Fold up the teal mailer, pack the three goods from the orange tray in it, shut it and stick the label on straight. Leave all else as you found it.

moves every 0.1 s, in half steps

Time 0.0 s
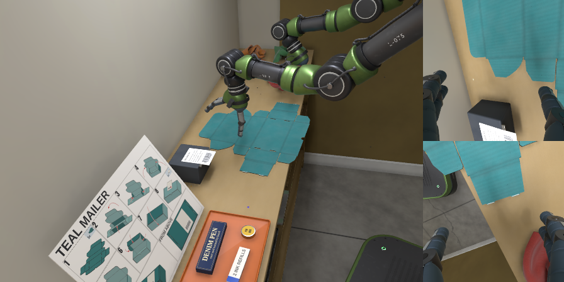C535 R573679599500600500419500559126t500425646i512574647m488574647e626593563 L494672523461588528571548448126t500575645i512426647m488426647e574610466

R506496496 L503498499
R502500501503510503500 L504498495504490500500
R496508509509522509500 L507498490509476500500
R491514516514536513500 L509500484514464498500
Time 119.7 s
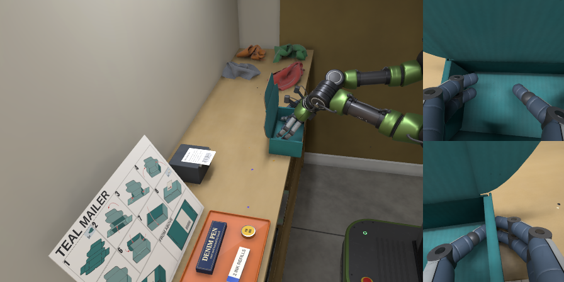C535 R554697561426561528533498594005t500487642i512509645m488509646e685646548 L548687522441580508529512595049t500535646i512470647m488468646e641646444

L538400460m500501500
L526436466
R502500501t500506498i500495498m500493497
hold
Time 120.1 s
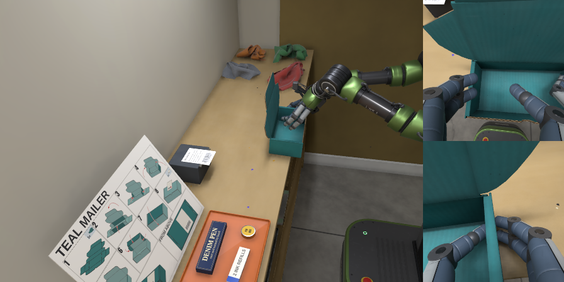C535 R555697560425560528533498594006t500487643i512509646m488509646e686645548 L553674516440580508529512595045t500532646i512470647m488469646e645646441

L500500500
hold
hold
hold
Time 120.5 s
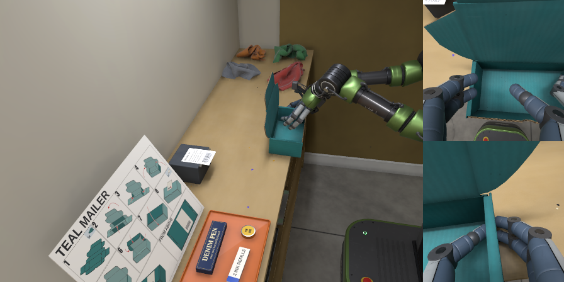C535 R555697561425560528533498594006t500487643i512509646m488509646e686645548 L553674516441580507528512595045t500532646i512470647m488469646e645646441

hold
R503498499
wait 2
R500500500 L499496493498502504500i500499500m500499500
R489500504t500511496i500491497m500489496 L485482465481516522500t500509500i500491500m500491500
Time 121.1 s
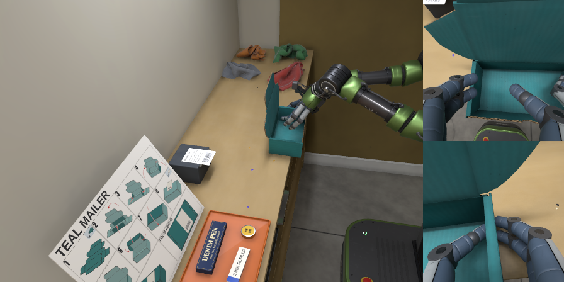C535 R555697561425560528533498594006t500487643i512509646m488509646e686645548 L552674516440580507529513595046t500532646i512470647m488469646e645646441

R477500507t500512495i500490496m500489495 L465466432463530543500t500517500i500482500m500483500
R467498509m500488495 L451450408446542557500t500524500i500476500m500476500
R465498509t500512495i500490496 L442442404441546559500t500526500i500473500m500473500
R465498510 L436438427436550555500t500526499i500475500m500473500
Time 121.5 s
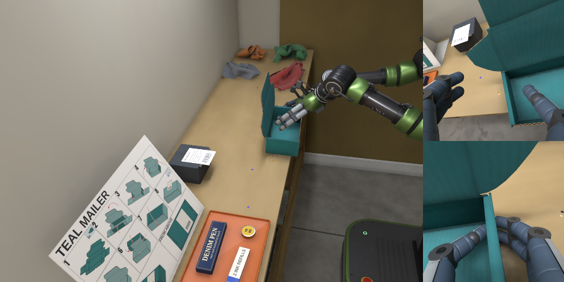C535 R550697562425560528533498594005t500487643i512509646m488509646e681646548 L545666503421561504539546580094t500556646i512445647m488445647e650646438

R465500510500498500500 L430440455437552548500t500525495i500475495m500473495
R465498510 L425446486435556543500t500527489i500473489m500474489
R466498511 L423454496433558538500t500528484i500471484m500473484
R477498507 L427464478428556533500t500523484i500476485m500477485
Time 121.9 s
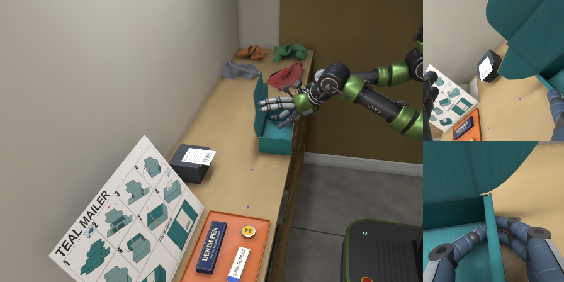C535 R544697564425560527532498595005t500488643i512509646m488509646e674646550 L531656498410540513542581540126t500590637i512412638m488412638e645646442

L434472446425554530500t500513490
L443484407423550525500
L450494377418548520500
L454510359417546513500m500499499
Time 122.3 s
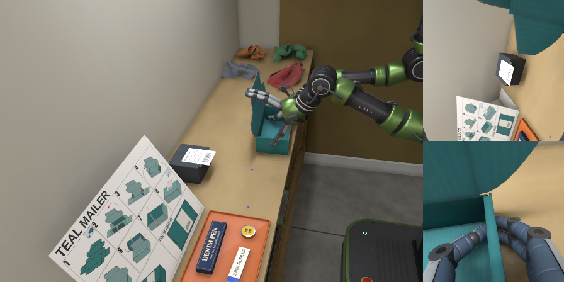C535 R542697565425560527532498595004t500488643i512509646m488509646e673646550 L520652485410534526532594487126t500602628i512400630m488398629e641646444

L454522352416544506500t500501499
L454536352417544500500
L453546356417544494500
L452554362420544484500
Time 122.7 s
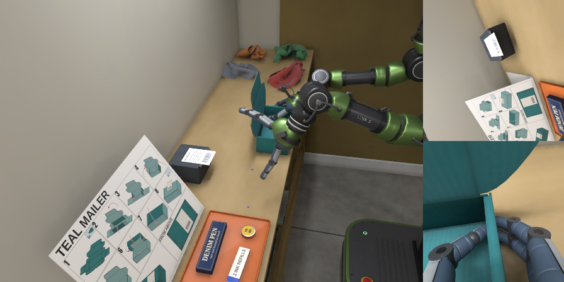C535 R542697565425560527532498595004t500488643i512509646m488509646e673646550 L512658460417547530519575436126t500602628i512400630m488399629e636646445

L451560366421544476500
L449562374425546466500
L448562382428548459500
L446558390435548449500
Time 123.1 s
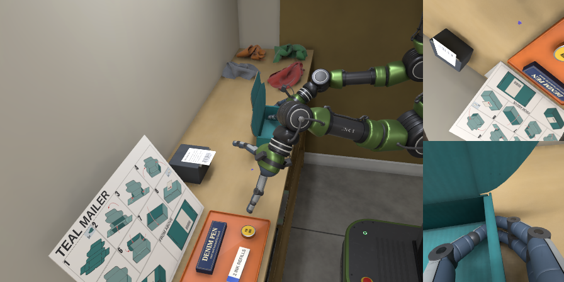C535 R542697565425560527532497595004t500488643i512509646m488509646e673646550 L503670437436573524505536407126t500602628i512399630m488399629e621644443

L446550397440548443500
L447540404445548436500
L452530413453546435500
L467516441468532453500
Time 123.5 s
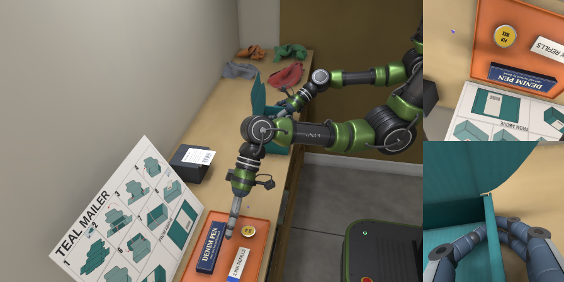C535 R542697564425560527532497595004t500488643i512509646m488509646e673646550 L494679419472596509484505401126t500602628i512399630m488399629e598636440

hold
L501500494494504493500
hold
hold
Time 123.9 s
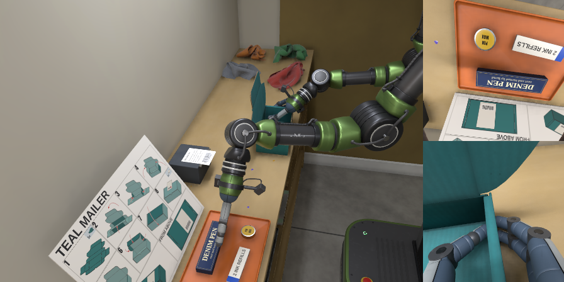C535 R542697564425560527532497595004t500488643i512509646m488509646e673646550 L493680415484599504477500403126t500602628i512399630m488399629e592632439

hold
L499498502
R499500502 L498498504
L498498504
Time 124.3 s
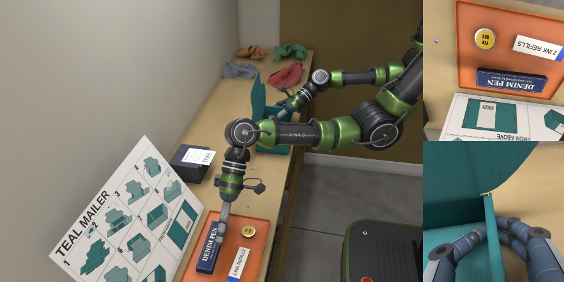C535 R542697564425560527532497595004t500488643i512509646m488509646e673646550 L492680416484599504477500403126t500602628i512399630m488399629e591632439

R501500503
hold
L502498501
R502498501
hold
Rt500506498i500495498m500494498 L489512491499502497500
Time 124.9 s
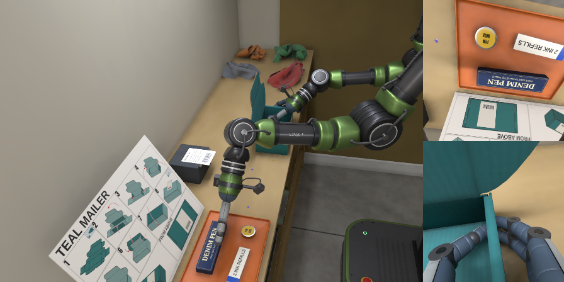C535 R542697565425560527532497595004t500488643i512509646m488509646e673646550 L492680416484599504477500403126t500602628i512399630m488399629e591632439

Rt500499500i500499500m500499500 L462536472500504489500
Rt500499500i500501500m500501500 L444556459501506483500
Rt500498500i500503500m500503500 L441564456499506482500
Rt500497500i500504500m500504500 L452564465499506487500
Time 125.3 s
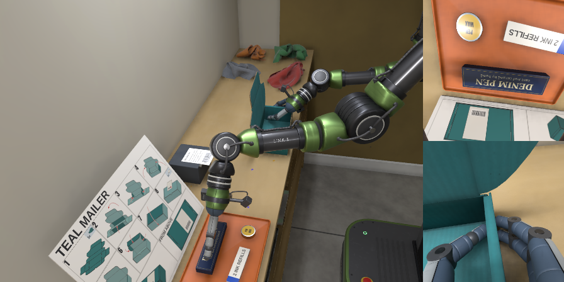C535 R542697565425560527532497595009t500485644i512510646m488511647e673646550 L484688410492600505474503403126t500602628i512399630m488399629e578622436

Rt500491501i500511500m500512500 L472560479500504491500
Rt500486501i500516500m500516499 L489556491
Rt500489501m500513499 L501546498
Rt500494501m500508500 L505532502
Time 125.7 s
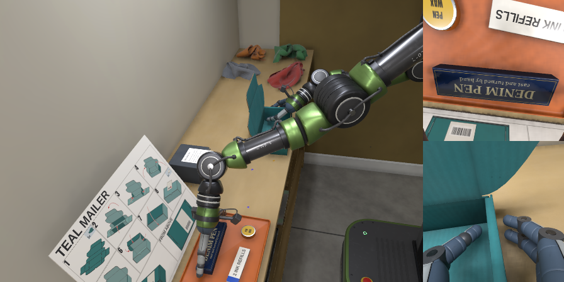C535 R542697565425560527532497595034t500473645i512524646m488525646e673646550 L480699407497600505473504404126t500602628i512399630m488399629e565607433

hold
L505504502
hold
R504492500499498497500
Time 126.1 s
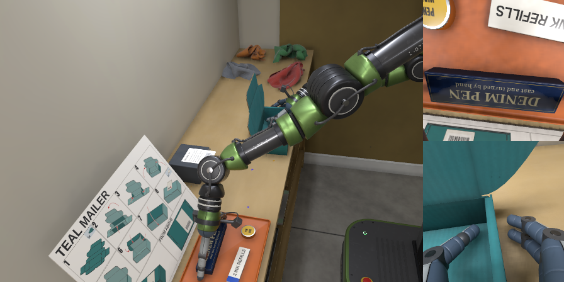C535 R542697565425560527532497595039t500471645i512527646m488528647e673646550 L480701407496600505473504404126t500602628i512399630m488399629e562601433

R510474498495496491500
R515456496494494484500
R518444495494492480500
R529440493495492478500
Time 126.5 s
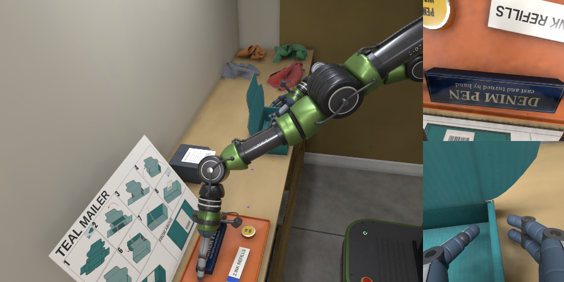C535 R544691564429566523529498596040t500471645i512527646m488528647e673646550 L480701407496600505473503404126t500602628i512399630m488399629e562601433

R553438493495496476500
R576438497495498478500
R586444508496500480500
R587456526497500488500
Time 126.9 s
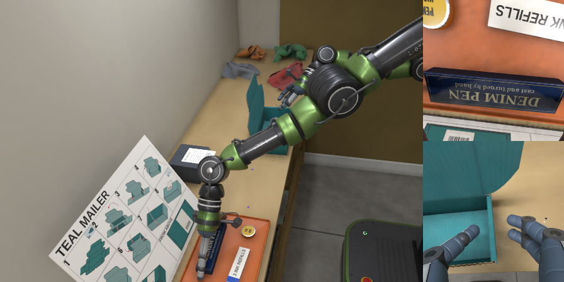C535 R554681563438576519526497596040t500471645i512527646m488528647e678646549 L480701407496600505473503404126t500602628i512399630m488399629e562601433

R583474550
R578488570 L505496502
R576496585499500502500
R566498578501500503500
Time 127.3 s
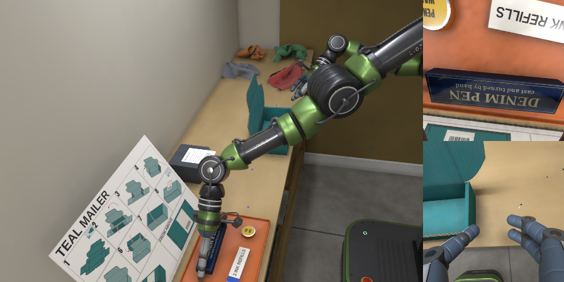C535 R568677573439577518526498596040t500471645i512527646m488528647e685645545 L480701407496600505473504404126t500602628i512399630m488399629e561601433

R543500550
R521500522
hold
hold
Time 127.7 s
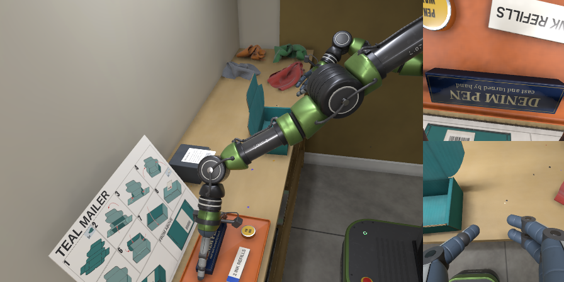C535 R574677579439577519526497596040t500471645i512527646m488528647e686645542 L480701407496600505473503404126t500602628i512399630m488399629e561601433

hold
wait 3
R503498503
hold
hold
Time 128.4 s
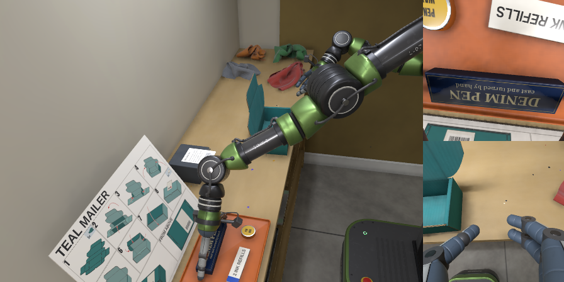C535 R574677580439577519526497596040t500471645i512527646m488528647e686645542 L480701407496600505473503404126t500602628i512399630m488399629e561601433

hold
Lt500495503i500505503m500505503
Lt500494504i500506504m500506504
Lt500494503i500506503m500506503
Lt500495504i500505503m500506503
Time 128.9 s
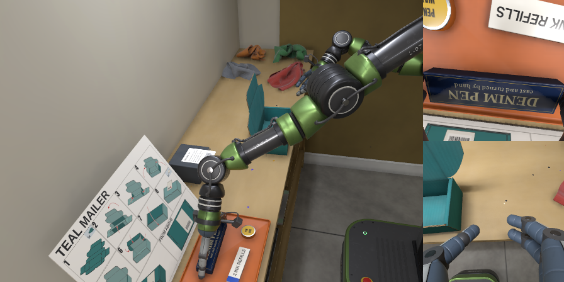C535 R574677580439577519526497596040t500471645i512527646m488528647e686645542 L480701407496600505473503404126t500594633i512406634m488405633e561601433

Lt500501500i500505503m500505503
Lt500502499i500505504m500506504
Lt500497502i500501501m500502501
Lt500489506i500505503m500506503
Lt500483509i500509505m500509505
Lt500484509i500511506m500511506
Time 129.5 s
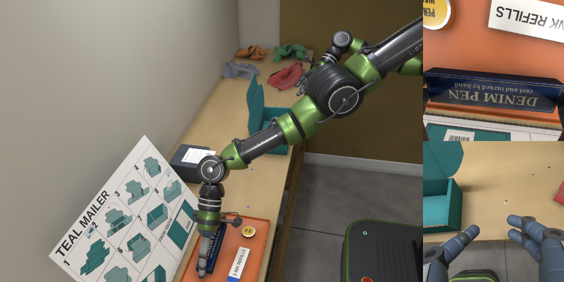C535 R574677580439577519526497596040t500471645i512527646m488528647e686645542 L480701407496600504473503404126t500591635i512409636m488410636e561601433

Lt500484508i500513506m500514507
Li500514506
Li500513506
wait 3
L504490502e514524502
L504484502
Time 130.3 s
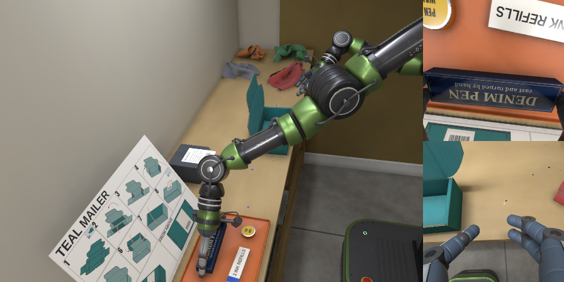C535 R574677580439577519526497596040t500471645i512527646m488528647e686645542 L480701407496600504473503404126t500591635i512410636m488411636e562602433

L504482500
L504486500
hold
hold
hold
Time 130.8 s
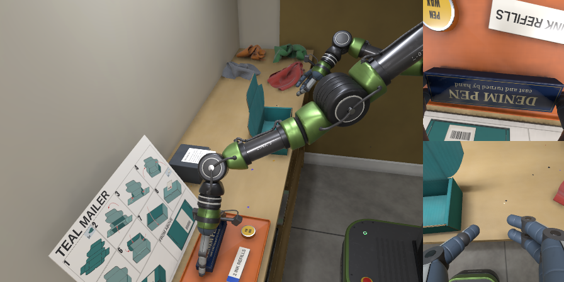C535 R574677580439577519526497596040t500471645i512527646m488528647e686645542 L480699407496600505473503404126t500591635i512410636m488411636e566607433

hold
L504472502
L506450505501498503500t500486508i500513507
L526442520502498505500
L548450539501498507500
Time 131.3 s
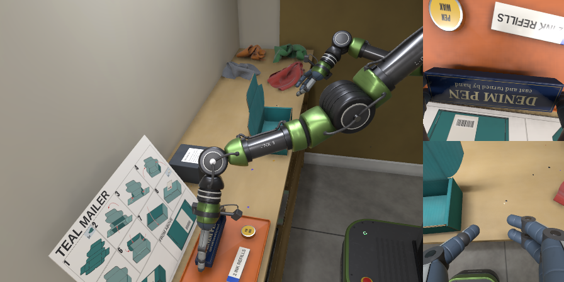C535 R573677580439577519526497596040t500471645i512527646m488528647e686645542 L481693408495600505474504404126t500591635i512410636m488411636e572615434

L569458555501500507500
L584460566503500508500
L593462572503498508500
L600464575503498508500t500487507m500513507
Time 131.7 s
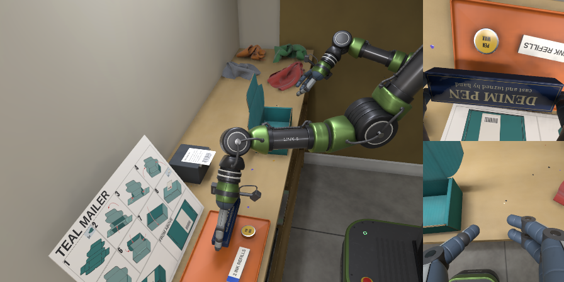C535 R574677580439577519526497596040t500471645i512527646m488528647e686645542 L494686418490599506474503404126t500591635i512410636m488411636e590631440

L599464577502498510500
L599464577502498510500
L599464577503498508500
L599464577503498508500
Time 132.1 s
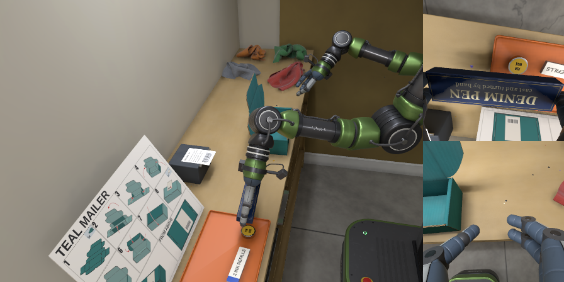C535 R574677580439577519526497596040t500471645i512527646m488528647e686645542 L510680432483598507475503403126t500591635i512411637m488411637e609641444

L589470584503500508500
L566482602503500508500
L547496620504500506500
L534504629504500506500
